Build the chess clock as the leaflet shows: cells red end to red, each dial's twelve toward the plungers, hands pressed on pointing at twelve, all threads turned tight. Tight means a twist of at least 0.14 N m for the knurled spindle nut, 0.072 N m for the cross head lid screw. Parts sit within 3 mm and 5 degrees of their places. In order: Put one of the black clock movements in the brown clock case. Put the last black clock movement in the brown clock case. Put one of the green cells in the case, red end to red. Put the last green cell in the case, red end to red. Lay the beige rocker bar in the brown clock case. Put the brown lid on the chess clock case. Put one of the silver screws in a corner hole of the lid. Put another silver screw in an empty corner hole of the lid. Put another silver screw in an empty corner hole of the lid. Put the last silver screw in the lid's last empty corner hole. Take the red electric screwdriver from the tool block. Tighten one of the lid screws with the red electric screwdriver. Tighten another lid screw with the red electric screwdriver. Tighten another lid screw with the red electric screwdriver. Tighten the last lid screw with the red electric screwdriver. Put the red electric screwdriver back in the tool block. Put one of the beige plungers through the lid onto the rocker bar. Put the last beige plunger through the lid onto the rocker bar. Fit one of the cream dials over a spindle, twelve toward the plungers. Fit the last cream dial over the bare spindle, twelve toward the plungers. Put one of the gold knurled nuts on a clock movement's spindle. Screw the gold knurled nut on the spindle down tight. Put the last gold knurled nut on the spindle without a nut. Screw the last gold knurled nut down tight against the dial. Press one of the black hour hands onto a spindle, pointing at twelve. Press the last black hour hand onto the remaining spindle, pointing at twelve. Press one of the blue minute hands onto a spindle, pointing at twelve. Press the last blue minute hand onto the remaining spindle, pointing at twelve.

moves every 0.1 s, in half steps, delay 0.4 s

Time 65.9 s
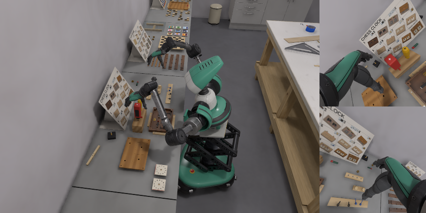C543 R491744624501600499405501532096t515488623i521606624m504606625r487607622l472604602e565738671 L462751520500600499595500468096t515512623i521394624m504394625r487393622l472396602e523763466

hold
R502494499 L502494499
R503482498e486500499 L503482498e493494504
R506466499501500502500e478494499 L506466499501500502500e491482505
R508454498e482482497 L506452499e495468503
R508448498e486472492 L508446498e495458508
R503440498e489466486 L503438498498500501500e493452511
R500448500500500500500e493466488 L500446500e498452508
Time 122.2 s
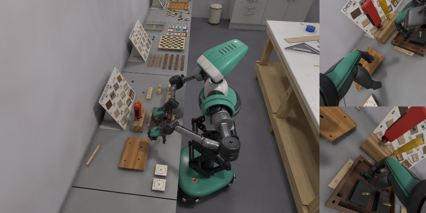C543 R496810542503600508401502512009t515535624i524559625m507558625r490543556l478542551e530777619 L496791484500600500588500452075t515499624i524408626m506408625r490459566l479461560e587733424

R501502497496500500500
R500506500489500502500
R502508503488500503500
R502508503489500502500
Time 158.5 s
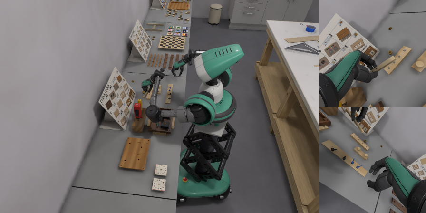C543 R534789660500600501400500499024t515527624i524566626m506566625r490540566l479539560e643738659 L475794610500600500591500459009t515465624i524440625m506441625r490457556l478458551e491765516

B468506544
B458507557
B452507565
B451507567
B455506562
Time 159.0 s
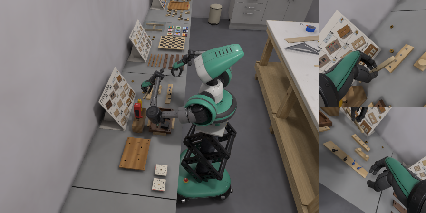C543 R531790653500600500400500492024t515527624i524566626m506566625r490540566l479539560e641738658 L475795599500600499594499465009t515465624i524440625m506441625r490457556l478458551e498765506

B463506552
B474505536
B487503518
L494504501
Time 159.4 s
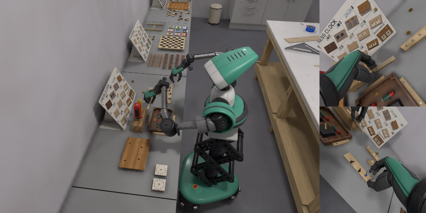C543 R531789632499600501403500476024t515527624i524566626m506566625r490540566l479539560e636738655 L484794570500600500598500481009t515465624i524440625m506441625r490457556l478458551e524765479

hold
hold
hold
hold
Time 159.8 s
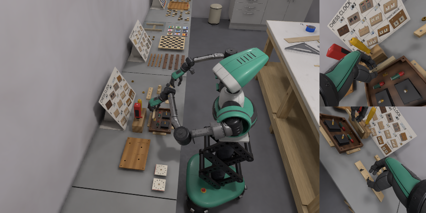C543 R531789621499600501406499467024t515527624i524566626m506566625r490540566l479539560e634738654 L490793555500600500599500489009t515465624i524440625m506441625r490457556l478458551e534765471

hold
hold
hold
L500518500
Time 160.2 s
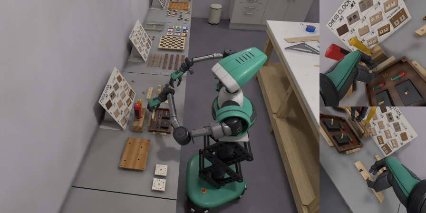C543 R530789622499600500406500467024t515527624i524566626m506566625r490540566l479539560e634738654 L489794555500600500599500489009t515465624i524440625m506441625r490457556l478458551e534765471

L502536499
L502554499
L500558500
L500554500
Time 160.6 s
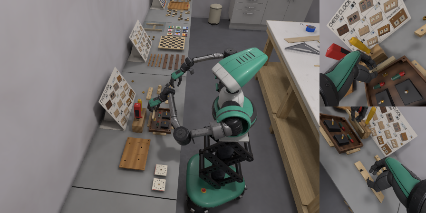C543 R530789622499600500405500467024t515527624i524566626m506566625r490540566l479539560e634738654 L489794556500600500599500489009t515465624i524440625m506441625r490457556l478458551e534766471

L500538500
L500520500
hold
hold
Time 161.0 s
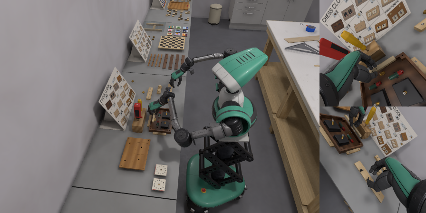C543 R530789622499600500405500467024t515527624i524566626m506566625r490540566l479539560e634738654 L489806556500600500599500489009t515465624i524440625m506441625r490457556l478458551e536771470

hold
hold
hold
L502498499
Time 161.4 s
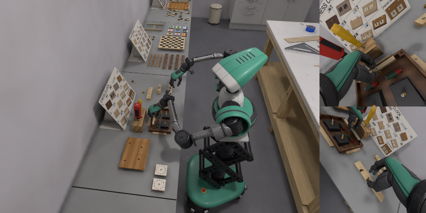C543 R530789622499600500405500467024t515527624i524566626m506566625r490540566l479539560e634738654 L489809556500600500599500489009t515465624i524440625m506441625r490457556l478458551e536772470

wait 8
L502500499500500504500i499507497m500508496
L504502500500502512500
L508506498502504518500
L508506498504504521500
L507506496504504521500e505504478
L505504497503504517500e503500482
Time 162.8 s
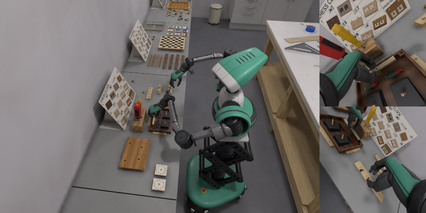C543 R530789622499600500405500467024t515527624i524566626m506566625r490540566l479539560e634738654 L490809556496600500599504489009t514466624i524441625m506441625r490457556l478458551e537773469

L503506498502502511500
L502508499
L501510502
L500510500
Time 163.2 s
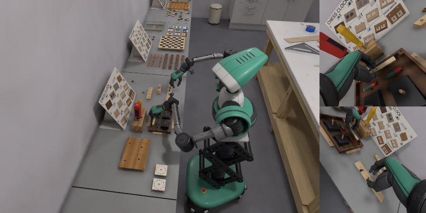C543 R530789622499600500405500467024t515527624i524566626m506566625r490540566l479539560e634737654 L491810555482598503597518486009t514466625i524442624m507442625r490457556l478458551e538774465

hold
L500502500
hold
hold
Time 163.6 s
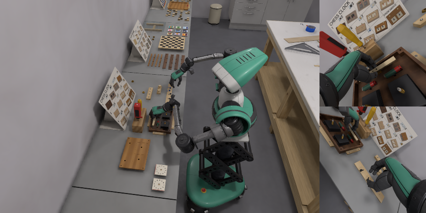C543 R530789622499600500405500467024t515527624i524566626m506566625r490540566l479539560e634737654 L491812555481598503597520486009t514466625i524442624m507442625r490457556l478458551e538775464

hold
L502494499
L502486499
hold
L500494500
L500498500
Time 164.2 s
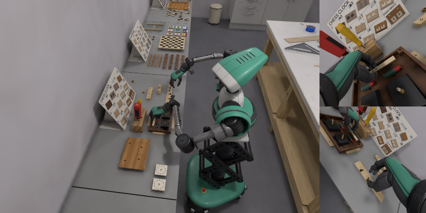C543 R530789622499600500405500467024t515527624i524566626m506566625r490540566l479539560e634737654 L491812555481598503597520486009t514466625i524441624m507442625r490457556l478458551e538775464

Lt502487496i499505498m499507497
hold
hold
hold
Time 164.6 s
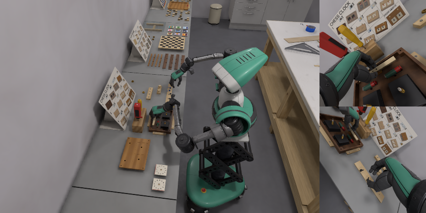C543 R530789622499600500405500467024t515527624i524566626m506566625r490540566l479539560e634737654 L491811555481598503597520486009t514466625i524441624m506442625r490457556l478458551e538774464

hold
hold
L498500501498502497500
L498500501498502492500
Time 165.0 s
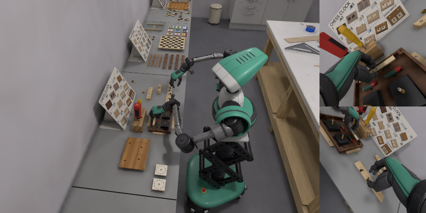C543 R530789622499600500405500467024t515527624i524566626m506566625r490540566l479539560e634737654 L491811555481598503597520486009t515466625i524441624m506442625r490457556l478458551e538774464

L498502501498500492500
L498504501497500495500
L498506501
L500508500
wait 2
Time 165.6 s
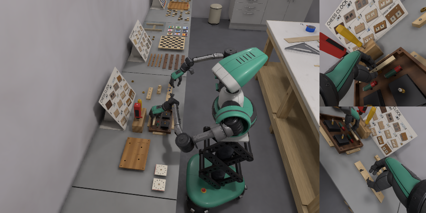C543 R530789622499600500405500467024t515527624i524566626m506566625r490540566l479539560e634737654 L491811555485599502598515485009t515466625i524441624m506442625r490457556l478458551e538774466

hold
hold
hold
Lt500493499i500503500m500503499
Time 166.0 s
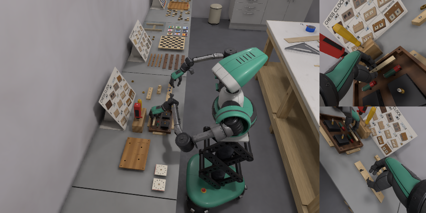C543 R530789622499600500405500467024t515527624i524566626m506566625r490540566l479539560e634737654 L491812555485599501598515485009t515466625i524441624m506442625r490457556l478458551e538774466

L500500500500502500500t500501500i500501500m500501500
L500498500i500499500m500499500
L502496499500500500500t500501499i500498499m500498499
Lt500501500i500498500m500498500
L500498500t500501500
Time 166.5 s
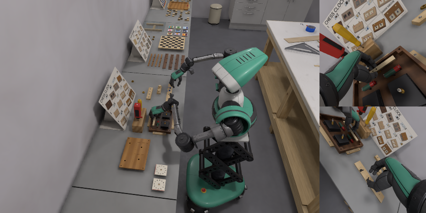C543 R530789622499600500405500467024t515527624i524566626m506566625r490540566l479539560e634737654 L490812555485599501598515484011t515467625i524441625m506441625r490457556l478458551e538774466

Lt500501500m500499500
Lt500501500m500499500r500500503l500501501
Lr500501504l500502505
Lm500499501r500504505l500501504
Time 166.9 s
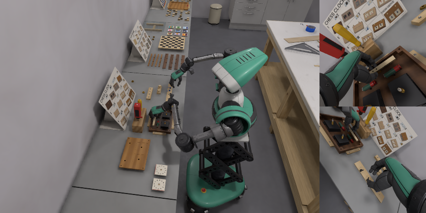C543 R530789622499600500405500467024t515527624i524566626m506566625r490540566l479539560e634737654 L491812555485599501598515484015t515469625i524438625m506439625r490457556l478458551e538774466

Li500499501r500502505l501501506
Lm500499500r500500504
Lr500499503l501501504
Lr500500502l500500502
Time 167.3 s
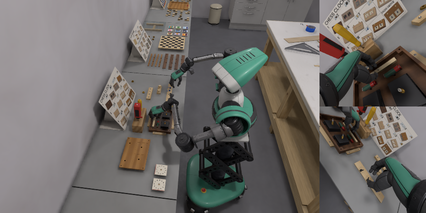C543 R530789622499600500405500467024t515527624i524566626m506566625r490540566l479539560e634737654 L490812555485599501598515484016t515469625i524438625m506438625r490458559l478460554e538774466

R501496497t500498500i500502500m500502500 L500496500
R502480487t500493500i500507500m500508500 L500480496r500501501
R505458474t500490500i500510500m500510500 L498460485t500501500i500499500m500499500
R504432453500502500500 L488456446t500507500i500493500m500493500
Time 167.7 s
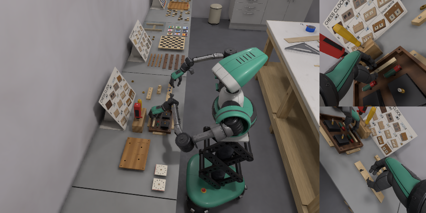C543 R530789622499600500405500467024t515527624i524566626m506566625r490540566l479539560e634737654 L490812555485599501598515484017t515469625i524437626m506437625r490459565l479461559e538774466

R503414432500506500500 L476466404t500512500i500488500m500488500e509480415
R499404414500508500500 L469480373t500512500i500488500m500488500e522478390
R493402404500510500500 L467484365e533478386
R487406398499512498500 L466488364e544478391
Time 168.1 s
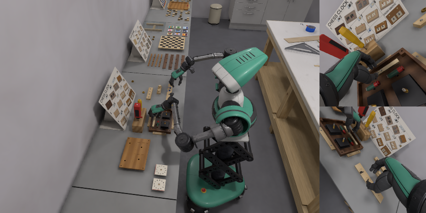C543 R531779615499600500405499468043t515518624i524576626m507576625r490540566l479539560e633737654 L489805548485599501598515484025t515473625i524433626m506433625r490460566l479461560e537772462

R481416392499514498500 L467492365e551474396
R472426388499516498500 L466492364501498497500
R465436381500516500500e332474455 L466494364
R457450376500516500500 L465496362500494496500
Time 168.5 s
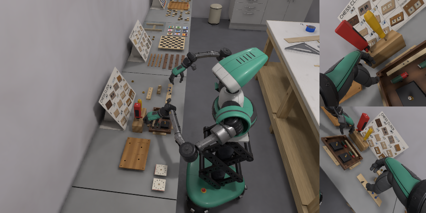C543 R530762598499600501403500475044t515517624i524577626m507577625r490540566l479539560e616739656 L482802524485599501598515484044t515483625i524423626m506423625r490460566l479461560e544768439

R453464374500516500500 L466496361500492493500
R446482374498516501500 L465496362499490491500
R438496376498516501500 L464498365501488490500
R434514381500516500500e408474392 L465500367501488490500e530472472
